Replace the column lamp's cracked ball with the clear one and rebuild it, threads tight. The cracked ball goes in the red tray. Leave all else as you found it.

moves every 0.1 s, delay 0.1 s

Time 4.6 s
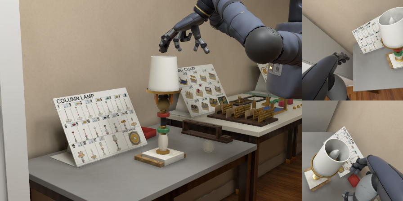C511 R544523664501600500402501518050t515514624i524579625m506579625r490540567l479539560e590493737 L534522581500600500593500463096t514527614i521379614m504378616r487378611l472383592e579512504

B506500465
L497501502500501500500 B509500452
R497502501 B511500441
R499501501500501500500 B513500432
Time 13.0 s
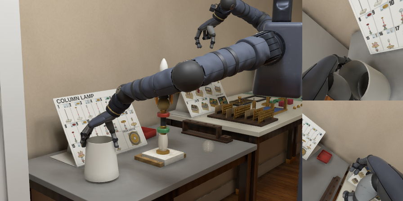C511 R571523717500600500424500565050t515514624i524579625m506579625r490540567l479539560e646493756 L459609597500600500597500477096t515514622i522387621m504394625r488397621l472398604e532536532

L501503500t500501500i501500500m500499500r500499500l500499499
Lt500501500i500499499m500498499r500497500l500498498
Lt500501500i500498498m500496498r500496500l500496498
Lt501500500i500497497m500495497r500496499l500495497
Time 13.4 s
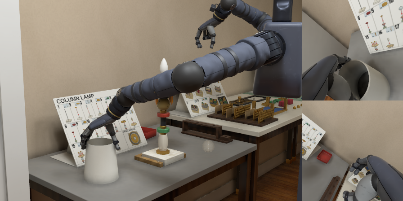C511 R571523717500600500424500565050t515514624i524579625m506579625r490540567l479539560e646493756 L459610598499600500597501477096t514520620i523385620m504392625r487395622l472397602e532537532

Lt501506496i499492493m500489493r500489494l500489492
Lt499508494i499490490m500492495r500489494l500492494
Lt500505495i499494493m500496497l500495496
Lt500499499i499502501l499497498
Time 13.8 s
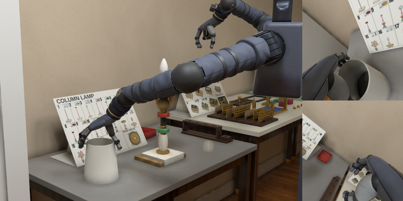C511 R571523717500600500424500565050t515514624i524579625m506579625r490540567l479539560e646493756 L459611597500600500597500477096t514527615i522376612m504382618r487383616l472387596e532537532

Lt501497501i499507505
Lt502498502i500506505
Lt501499501
Lt499499501i500501501
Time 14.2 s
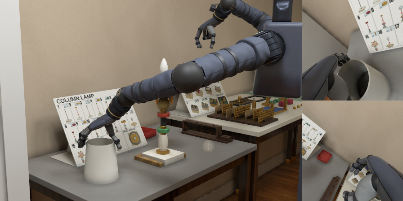C511 R571523717500600500424500565050t515514624i524579625m506579625r490540567l479539560e646493756 L459611597500600500597500477096t516524616i521382617m504383618r487382615l472386595e532537532

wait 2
L500494500t500505497i500496497m500495497r500495496l500496496
L500486500
L500477500t499503497m500497498
L501472499t500501499
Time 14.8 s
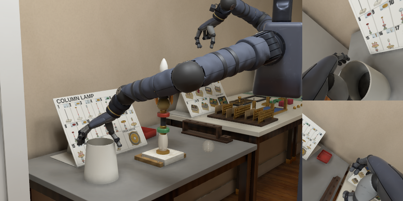C511 R571523717500600500424500565050t515514624i524579625m506579625r490540567l479539560e646493756 L459608598500600500597500477096t515527615i521380615m504379616r487379612l472383592e532537532

L500474500
L500482500
L500491500
L500497500
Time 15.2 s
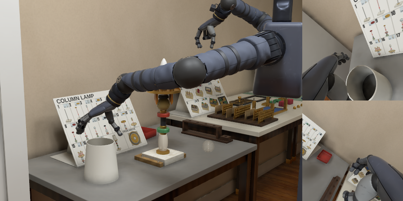C511 R571523717500600500424500565050t515514624i524579625m506579625r490540567l479539560e646493756 L459598597499600500597500477096t515528614i521379614m504378616r487378611l471382591e533533530

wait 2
Li500501500
Lt500497503i501504504m500502502r500509504l500501501
Lt501492506i502509507m501507505r500541505l501520513
Lt501488508i502514509m502512508r501574480l505559510
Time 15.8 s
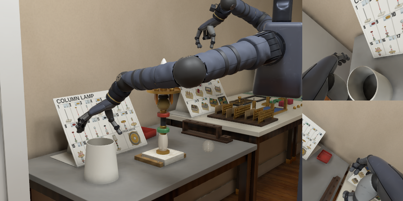C511 R571523717500600500424500565050t515514624i524579625m506579625r490540567l479539560e646493756 L459597597500600500597500477096t515526616i522381617m504379617r487385614l472383592e533533530

Lt501488506m502512507r502566455l507574481
Lt499492503m501508504r500532456l506552458
Lr501508478l502518463
Lr501501495l500500484
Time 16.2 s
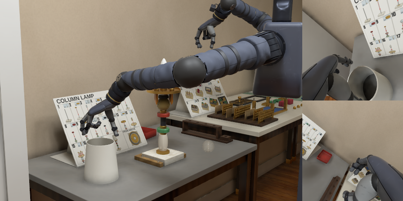C511 R571523717500600500424500565050t515514624i524579625m506579625r490540567l479539560e646493756 L459597597500600500597500477096t515513623i523394624m506393625r489459572l479462571e533533530

Lr501500498l501500496
Lr500500498l501500498
Lr500500498
Lr500500498l500500498
Lr500500498
Ll500500499
Lr500500499
hold
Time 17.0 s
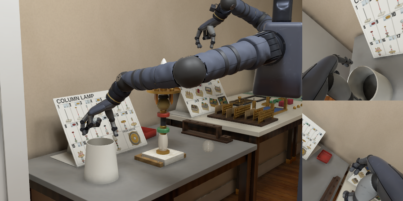C511 R571523717500600500424500565050t515514624i524579625m506579625r490540567l479539560e646493756 L459597597500600500597500477096t515512623i523394624m506393625r490460566l479461560e533533530

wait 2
L500490500
L500478500
L501463501
L502454502500501499500
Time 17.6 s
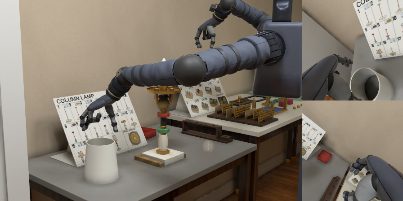C511 R571523717500600500424500565050t515514624i524579625m506579625r490540567l479539560e646493756 L459591597500600500597500477096t515512623i523394624m506393625r490460566l479461560e533532529

L503448502500503499500
L504446503500504500500e501483496
L506446505500506500500e499482499
L508447507500508500500
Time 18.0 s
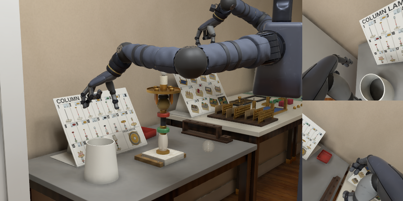C511 R571523717500600500424500565050t515514624i524579625m506579625r490540567l479539560e646493756 L461569599500600500596500473096t515512623i523394624m506393625r490460566l479461560e534526527

L509448508500510500500
L511448510500511500500
L514449513500514499500
L518451516500518499500
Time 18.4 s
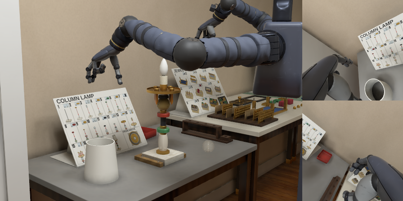C511 R571523717500600500424500565050t515514624i524579625m506579625r490540567l479539560e646493756 L466544603500600500590500456096t515512623i523394624m506393625r490460566l479461560e532519529

L521455519500522500500
L525458522500525500500t500491501i500507501m500505500
L529464526500529500500t500483501i500515501m500513500e492486513
L532469530500533499500t500484501i500514501m500513501
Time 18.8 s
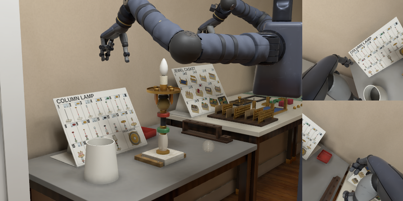C511 R571523717500600500424500565050t515514624i524579625m506579625r490540567l479539560e646493756 L477526612499600500568500427087t515503624i523403625m506399625r490460566l479461560e529514533

L535477532500536499500t500487500i500512500m500513500
L538484534500538500500i500511500m500512500
L539493535500540500500t500493500i500510500m500512500
L540499536500541499500t500495500i500504500m500505500
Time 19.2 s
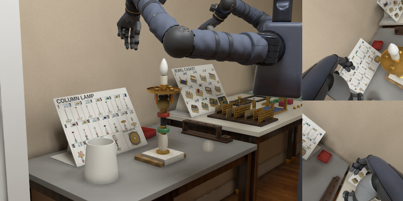C511 R571523717500600500424500565050t515514624i524579625m506579625r490540567l479539560e646493756 L491519624499600500526500404060t515490624i523417626m506414625r490460566l479461560e526512539

L540504537500540499500i500502500m500504500
L539508536500540499500t501496500i500502500r500500499
L538512535500539499500t500499500i500501500e488505536
L536514533500537499500t500494500i500503500m500503500e490505537
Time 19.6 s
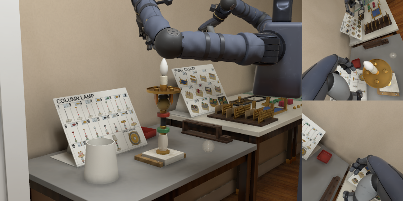C511 R571523717500600500424500565050t515514624i524579625m506579625r490540567l479539560e646493756 L508521640500600500467500406050t515485624i523421626m506420625r490460566l479461560e520514553

L529513526500529500500t500501500i501500500m500501500
L520510517500520500500i500499500
L510504508501510500500
hold
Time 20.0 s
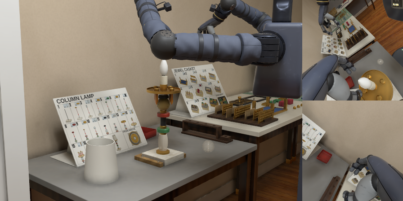C511 R571523717500600500424500565050t515514624i524579625m506579625r490540567l479539560e646493756 L519526649500600500434499425049t515485624i524421626m506421625r490460566l479461560e517516567

hold
L500500500500500499500
hold
hold
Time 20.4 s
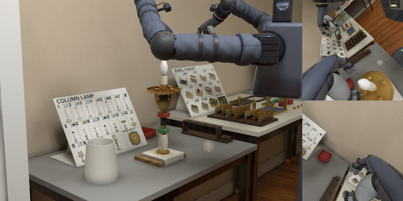C511 R571523717500600500424500565050t515514624i524579625m506579625r490540567l479539560e646493756 L519526650500600500433500426050t515486624i523421626m506421625r490460566l479461560e516516568

L500502500500507500500
L500504499500516500500
L500505500500524500500
L500506501500529500500e498497524
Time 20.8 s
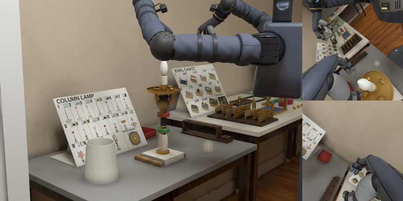C511 R571523717500600500424500565050t515514624i524579625m506579625r490540567l479539560e646493756 L519527649500600500419500441050t515486624i523421626m506421625r490460566l479461560e516517573

L501507501500531500500e499490522
L501507500500531501500e500481518
L500507499500531501500e502477516
L500506500500531500500e503475518
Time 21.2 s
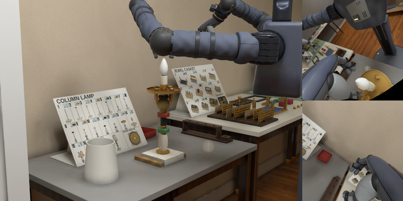C511 R571523717500600500424500565050t515514624i524579625m506579625r490540567l479539560e646493756 L519530650500600500403500477050t515486624i523421626m506421625r490460566l479461560e516514579

L500508500499531500500e504477519
L500508501500531501500e506469518
L501510501500531500500e510462517
L501511500500531500500t500496500i500504500m500504500e513461518
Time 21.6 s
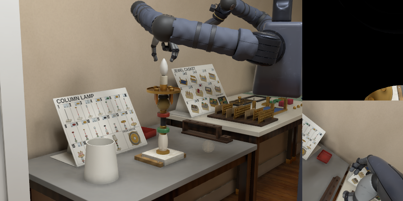C511 R570523717500600500424500565050t515514624i524579625m506579625r490540567l479539560e646493756 L519533650500600500403500523050t515486624i523421626m506421625r490460566l479461560e518502586

L500515500500532500500t500495500i500505500m500505500e513469519
L500519500500530500500t500495500i500505500m500505500e510480518
L500526500500524500500t500500501i500501500m501500500e504496513
L500532500500516500500t500494499i500504499m500503499l500500499e499508507
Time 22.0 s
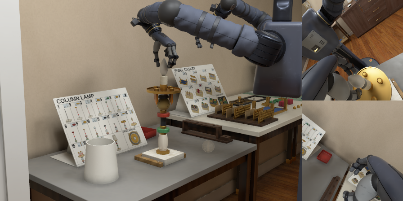C511 R571523717500600500424500565050t515514624i524579625m506579625r490540567l479539560e646493756 L519542650500600500424500565041t515481624i523426626m506426625r490460566l479461560e523489595

L499530499500508500500t500498500i500502500m500501500l500499500
L500523499500503500500t500494499i500503500m500503500
L500512500t500499500i500502500r500500501l500500501
L501504500t500497500i500505500m500504500
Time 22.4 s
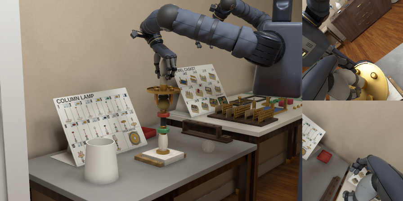C511 R570523717500600500424500565050t515514624i524579625m506579625r490540567l479539560e646493756 L519552650500600500429500571034t515477624i523429625m506428625r490460566l479461559e522493596

Lt500497500i500505500m500504500
Li500505500m500504500
Lt500502500i500505500m500504500
Li501500500m500504500
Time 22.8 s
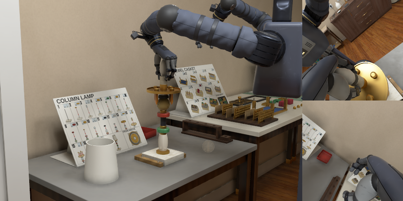C511 R571523717500600500424500565050t515514624i524579625m506579625r490540567l479539560e646493756 L519552650500600500429500571027t515476624i523433626m506433625r490460566l478461560e522494596

Lm500504500
Lt500499500i500502499m500499500
Lt501491499i499507499m500503499r500500498l501500499
Lt501482496i498510498m500508497r500500497l501500497
Lt501485496m500507497r500500497
L499500500500498500500t501485496i499511497m499508497r500500497l501500497
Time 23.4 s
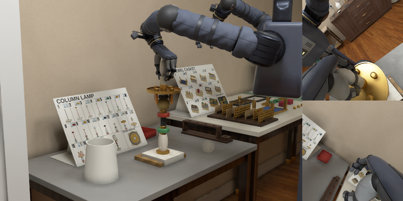C511 R571523717500600500424500565050t515514624i524579625m506579625r490540567l479539560e646493756 L519552650500600500429500571024t515474624i524435626m506436625r490460565l479461559e522494596

L499500500500485500500r500500497
L500500500500471500500r500500497l501500498e498499484
L500500500501457500500t503483496i498511497m500509497r500500497l500500498
L499500500500448500500t503485496i498510497m500507497l500500498e497497464
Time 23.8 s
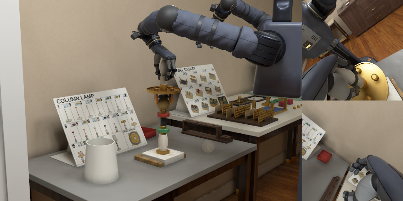C511 R571523717500600500424500565050t515514624i524579625m506579625r490540567l479539560e646493756 L519552650500600500416500554023t514474624i525436626m506436625r490460561l479461555e521494593

L500500500500445500500t504483496i497511497m500508497r500499497l500500498e496504455
L500500500500444500500t504481494i497512496m500509496l500499498e496513447
L500500499501443500500t504478494i498513496m500510497
L500500499501443500500m500509497r499499499l500499499
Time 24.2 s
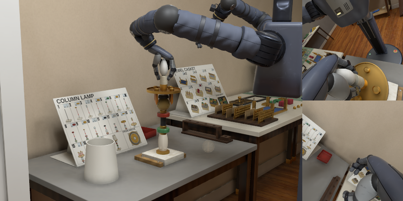C511 R571523717500600500424500565050t515514624i524579625m506579625r490540567l479539560e646493756 L519552650499600499402499479023t515474624i524436626m506437625r490460558l479461553e519496575

L500500499500444500500l500499499e513489452
R501500500 L501500499500444500500t503478493r500499499
L501500499501448500500e520474468
L501500499501453500500
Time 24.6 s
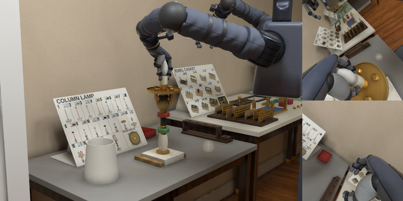C511 R571523717500600500424500565050t515514624i524579625m506579625r490540567l479539560e646493756 L519552650500600499450499414023t514474624i525436626m506437625r490459557l478459551e523493556

L502500500500459500500t504478493r499498499l500499499
L502500500500467501500
L502500501500472501500e522456514
L502500501499474500500
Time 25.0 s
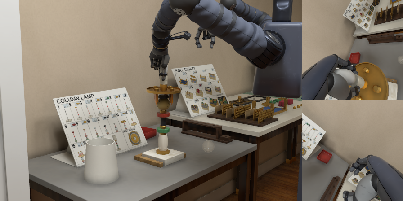C511 R570523717500600500424500565050t515514624i524579625m506579625r490540567l479539560e646493756 L518552650500600500513500401023t514474624i525437626m506437625r490457556l478458551e534474553

L502500500499475500500t506477493i497512496e522462523
L503500500499474501500e516475518
L503500500499473501500e511484516
L502500500500473500500e504492513
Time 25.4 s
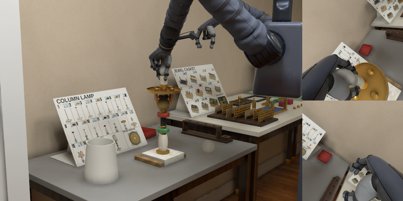C511 R571523717500600500424500565050t515514624i524579625m506579625r490540567l479539560e646493756 L519552650501600500545500410023t514475624i524437626m506437625r489457556l478458550e540464559

L502500501500471500500e495502511
L502500501499461501500e486510516
L502500501499450501500e479517527
L502500502499444500500e478519538
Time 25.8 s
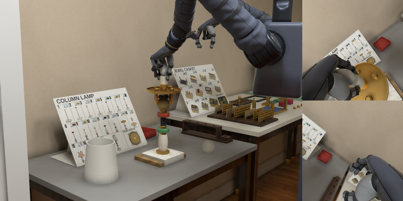C511 R571523717500600500424500565050t515514624i524579625m506579625r490540567l479539560e646493756 L518552649501600500586500448023t515474624i524436626m506437625r489457556l478458550e536466567

L502500502499443500500
L502500502499444500500
L502500503499444501500
L501500503499444500500
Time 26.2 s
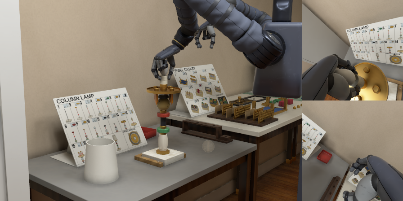C511 R571523717500600500424500565050t515514624i524579625m506579625r490540567l479539560e646493756 L519552649501600501598499518023t515474624i524436626m506437625r489457556l478458550e534468582

L501500503499445500500e503506542
L501500503499452500500
L501500503499462500500
L500500502500478500500
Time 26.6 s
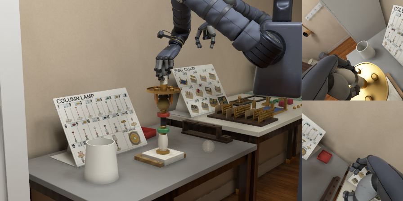C511 R571523717500600500424500565050t515514624i524579625m506579625r490540567l479539560e646493756 L519552649500600500557500582023t515474624i524436626m506437625r489457556l478458550e535470598

hold
hold
hold
Lt504484496i498511497m499507497
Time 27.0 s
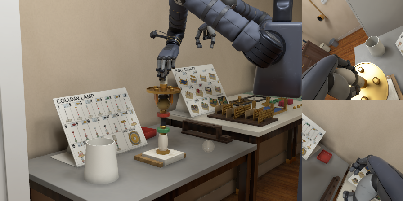C511 R571523717500600500424500565050t515514624i524579625m506579625r490540567l479539560e646493756 L519552649499600500540500592023t515474624i524435626m506437625r489457556l478458550e535471601

L499500502500501499500t501495499i499504499m500503499
L500500502500502499500t500501500i500499500m500499500
L500500502500505500500t500502500i500498500m501498500
L500500502500516500500t500503500i500497500m500497500
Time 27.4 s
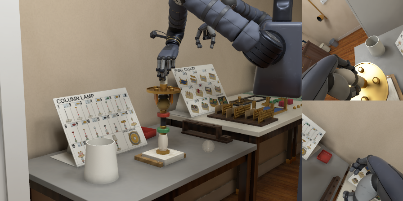C511 R571523717500600500424500565050t515514624i524579625m506579625r490540567l479539560e646493756 L519552649500600500541500591025t515475624i524434626m506436625r489457556l478458550e535471601

L499500501500529500500t500504500i500497500m500497500e502493487
L499500501500543500500t500502500i500496499m500495499r500502504l501502504
L500500500500552500500m501495499r500501503l500501503
L501500500500556500500i500499500r500502506l501502505e496495458
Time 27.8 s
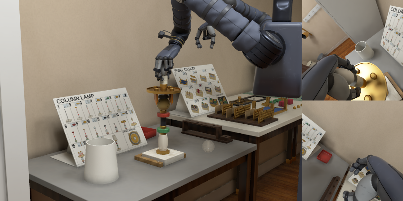C511 R571523717500600500424500565050t515514624i524579625m506579625r490540567l479539560e646493756 L519552650500600500573499569033t515478624i524430626m506430625r490457557l478459551e535469595

L500500499500556501500m500500501r500501504l500501503
L500499499500556501500r500500504
L500499499500555500500r500500503l500500502e494514443
L500500499500554500500r500500503
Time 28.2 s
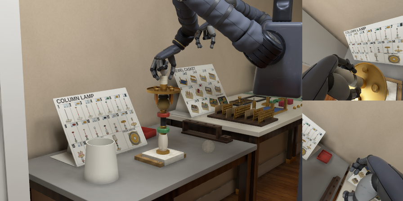C511 R571523717500600500424500565050t515514624i524579625m506579625r490540567l479539560e646493756 L519552650500600499600500493035t515478624i524428626m506428626r490459563l478461556e532470575

L500500500501553500500r501500503l501500502e497524448
L500500500501548500500r500501502
L499500500501541500500r500501502l501500501
L499500500500538499500l500500501
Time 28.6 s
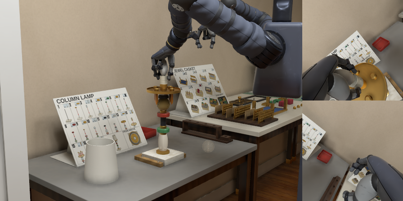C511 R571523717500600500424500565050t515514624i524579625m506579625r490540567l479539560e646493756 L519552650500600500567500426035t515478624i524429626m506428626r490459566l479461558e530479554

L499500500500537500500r501500500e492529484
L499500500500537500500r500500499e489535487
L499501499500538500500
L499501499500540500500
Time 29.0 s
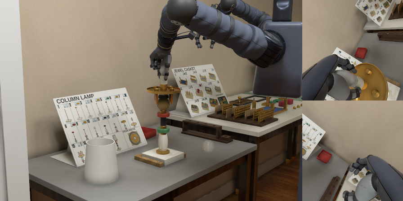C511 R571523717500600500424500565050t515514624i524579625m506579625r490540567l479539560e646493756 L519552650500600499519499402035t515478624i524429626m506428626r490460567l478461559e527490547

L500500500500542500500
L501500500500545500500
L501500501500551500500e486516530
L500501500500555500500
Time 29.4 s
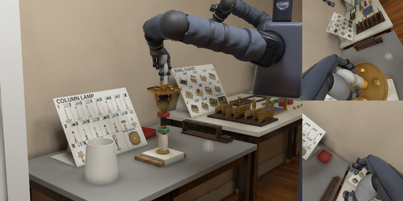C511 R571523717500600500424500565050t515514624i524579625m506579625r490540567l479539560e646493756 L519552649500600499459499409035t515478624i524429626m506428626r490460566l478461559e522501552

L500500501500556500500e488508547
L500501501500556500500
L500500501499557500500e495502553
L500500500499557501500
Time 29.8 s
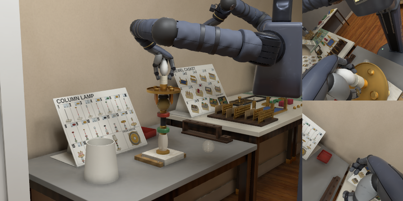C511 R571523717500600500424500565050t515514624i524579625m506579625r490540567l479539560e646493756 L519552650500600501406500467035t515478624i524429626m506428626r490460566l478461559e517506570

L500500500499557501500e503494547
L500501500499553501500t500496500i500507499m500506499e507483541
L500500500499545501500e508481531
L500499499499533502500i500506500m500506500e507483520
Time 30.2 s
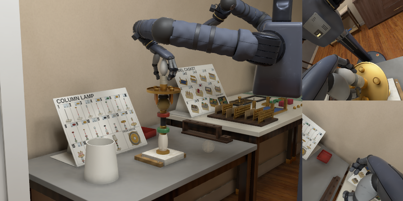C511 R571523717500600500424500565050t515514624i524579625m506579625r490540567l479539560e646493756 L519552650501600501415500553029t515476624i524432625m506432625r490460566l478461559e519501592

L499499499499517501500t500497500i500499500m500505500
Lt500501500m500505500
L498501499500499501500t500495499i499505499m500502499
L499500499500493501500t501487497i499509498m500505497r500500497l501500498
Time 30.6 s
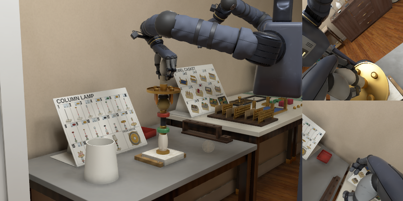C511 R571523717500600500424500565050t515514624i524579625m506579625r490540567l479539560e646493756 L519552650501600500429500570026t515475624i524432626m506436626r490460566l478461559e520499595

L499500500500480500500t502481495i499512497m500509496
L499500500500466500500t502480494m500510496r500500497l501500497e497500482
L499500499500454500500t503480494i498512497m499510496r500500497
L499500499500447501500r500500497l501500498e497498460
